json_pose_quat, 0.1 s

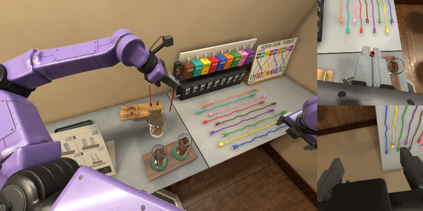R 487 -377 1115, 33 -38 -86, 76 65 0, 94. L 479 90 1226, 34 -62 -70, -88 -48 -1, 5. Base. Head 20 51. Camera 121 26 1537, 59 21 -78, 34 -94 0
{"right": {"position": [0.487, -0.377, 1.115], "rotation": [0.236, 0.407, 0.876, -0.109], "gripper": 0.094}, "left": {"position": [0.479, 0.090, 1.226], "rotation": [0.194, 0.793, -0.472, 0.333], "gripper": 0.005}, "base": [0.000, 0.000, 0.000], "head": [0.348, 0.889]}

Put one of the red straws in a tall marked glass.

{"right": {"position": [0.488, -0.377, 1.115]}, "left": {"position": [0.405, 0.074, 1.234], "rotation": [0.252, 0.700, -0.601, 0.292], "gripper": 0.000}, "head": [0.346, 0.889]}
